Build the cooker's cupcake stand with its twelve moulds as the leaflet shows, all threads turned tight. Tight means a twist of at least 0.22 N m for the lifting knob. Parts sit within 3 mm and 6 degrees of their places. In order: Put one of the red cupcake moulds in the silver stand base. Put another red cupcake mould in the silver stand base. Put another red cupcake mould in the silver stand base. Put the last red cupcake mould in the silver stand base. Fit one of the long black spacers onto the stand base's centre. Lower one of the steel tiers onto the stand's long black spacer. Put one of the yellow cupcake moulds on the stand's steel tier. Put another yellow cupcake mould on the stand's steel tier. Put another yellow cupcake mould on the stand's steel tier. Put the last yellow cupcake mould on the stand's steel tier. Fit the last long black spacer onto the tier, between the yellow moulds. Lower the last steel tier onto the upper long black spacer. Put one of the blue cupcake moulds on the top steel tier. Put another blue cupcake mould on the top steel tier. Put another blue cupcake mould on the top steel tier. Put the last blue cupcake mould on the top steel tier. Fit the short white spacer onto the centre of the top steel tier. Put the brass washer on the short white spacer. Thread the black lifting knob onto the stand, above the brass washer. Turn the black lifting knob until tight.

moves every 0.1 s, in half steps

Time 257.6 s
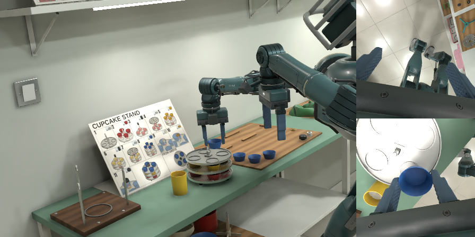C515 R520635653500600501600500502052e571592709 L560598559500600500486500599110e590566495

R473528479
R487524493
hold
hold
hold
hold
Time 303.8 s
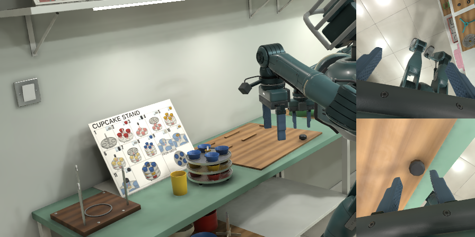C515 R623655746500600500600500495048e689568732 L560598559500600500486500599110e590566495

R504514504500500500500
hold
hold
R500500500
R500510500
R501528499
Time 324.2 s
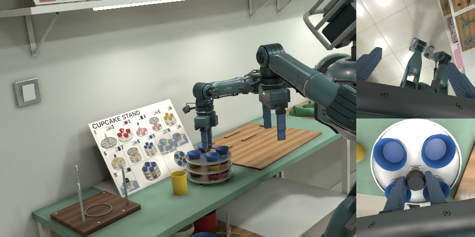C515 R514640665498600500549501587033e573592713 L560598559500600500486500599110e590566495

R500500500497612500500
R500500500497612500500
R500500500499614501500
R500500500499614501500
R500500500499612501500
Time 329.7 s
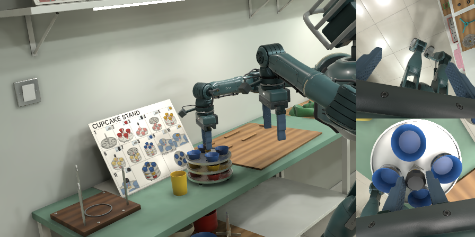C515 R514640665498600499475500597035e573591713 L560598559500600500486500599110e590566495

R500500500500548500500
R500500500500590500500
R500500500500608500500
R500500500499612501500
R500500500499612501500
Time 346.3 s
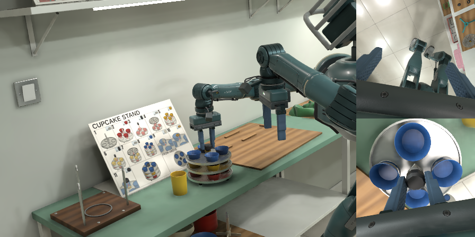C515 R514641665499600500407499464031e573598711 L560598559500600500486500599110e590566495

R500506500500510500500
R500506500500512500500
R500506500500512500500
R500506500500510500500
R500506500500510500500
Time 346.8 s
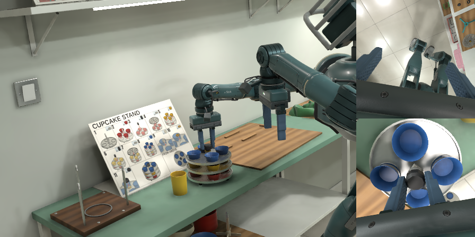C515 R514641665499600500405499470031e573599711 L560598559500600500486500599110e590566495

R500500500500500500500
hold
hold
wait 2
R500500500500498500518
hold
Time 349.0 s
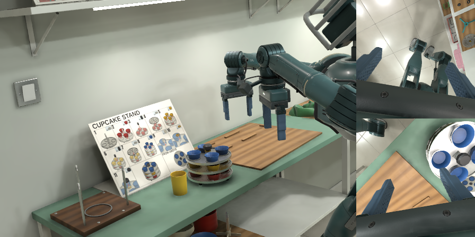C515 R547614668500600500405500470080e586574729 L560598559500600500486500599110e590566495

R527494501
R510498501
hold
hold
hold
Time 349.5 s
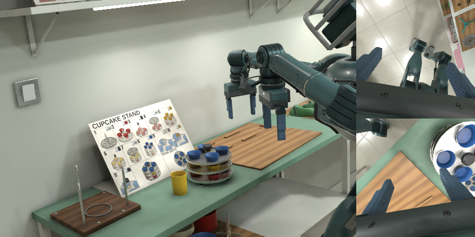C515 R549614668500600500405500470080e588574731 L560598559500600500486500599110e590566495

hold
hold
hold
hold
hold
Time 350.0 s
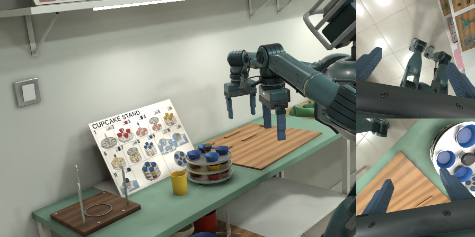C515 R549614668500600500405500470080e588574731 L560598559500600500486500599110e590566495

done
